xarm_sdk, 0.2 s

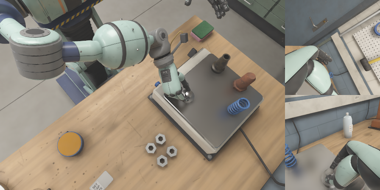R 632 88 1008, 52 41 -75, 64 -77 1, 8, tips 16 31 124, 15 62 125, 7 45 63, -10 43 56. L 507 225 1217, 75 -65 -7, -63 -75 23, 96, tips 15 12 123, 21 -106 124, 4 -106 125, -13 -107 122. Camera 688 -198 1607, -24 26 -93, 67 74 3
right.set_servo_cartesian([631.5, 88.3, 1007.5, 179.0, -41.5, 40.1])
right.set_gripper_position(70)
right.move_thumb(16.0, 30.6, 123.9)
right.move_index(15.5, 62.0, 124.9)
right.move_middle(6.8, 44.9, 62.7)
right.move_ring(-10.0, 43.1, 56.1)
left.set_servo_cartesian([507.5, 224.7, 1216.6, 106.2, -76.1, 33.3])
left.set_gripper_position(850)
left.move_thumb(15.0, 11.9, 123.1)
left.move_index(21.1, -105.6, 124.2)
left.move_middle(4.0, -106.2, 125.3)
left.move_ring(-12.6, -106.9, 121.5)

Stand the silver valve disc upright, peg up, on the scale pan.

right.set_servo_cartesian([631.6, 88.4, 1007.7, 179.2, -41.5, 39.9])
right.set_gripper_position(77)
right.move_thumb(17.1, 30.1, 124.0)
right.move_index(15.4, 63.2, 124.9)
right.move_middle(6.8, 45.0, 62.7)
right.move_ring(-10.0, 43.2, 56.1)
left.set_servo_cartesian([507.5, 224.7, 1216.5, 106.0, -76.1, 33.6])
